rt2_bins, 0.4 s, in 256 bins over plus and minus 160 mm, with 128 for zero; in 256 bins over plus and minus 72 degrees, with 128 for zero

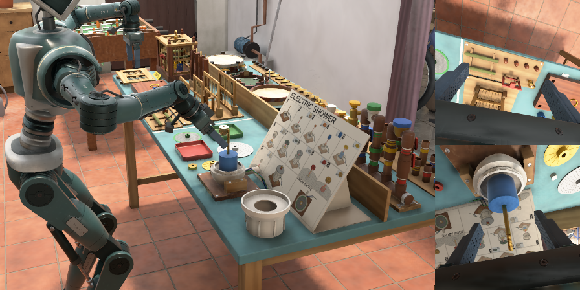R 443 -372 165, 63 -1 -78, 3 100 1, 78. L 360 294 253, 0 0 -100, 0 100 0, 110. Base. Camera -124 -1718 791, 35 84 -41, 92 -39 0

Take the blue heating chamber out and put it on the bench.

0 142 126 120 128 127 128 75 128 128 128 128 128 128 0 128 128 128
